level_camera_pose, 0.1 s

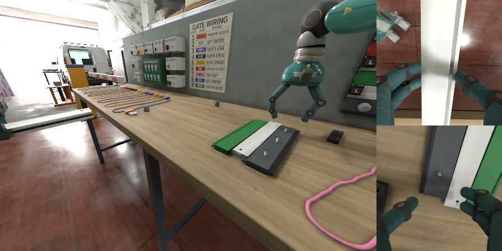R 310 137 389, -1 100 -1, -87 0 49, 59, tips 0 -39 145, 12 38 147, -12 38 147. L -311 89 195, 1 100 1, -69 0 72, 42, tips 0 30 145, 12 -30 146, -12 -30 146. Base. Head 0 24. Camera 1054, 0 41 91, 100 0 0
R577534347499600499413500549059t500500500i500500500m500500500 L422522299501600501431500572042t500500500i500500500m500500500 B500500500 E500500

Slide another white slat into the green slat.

R580535349500600499428501570060 L422522299501600500431500572027t500474492i500521494m500521493 E499500
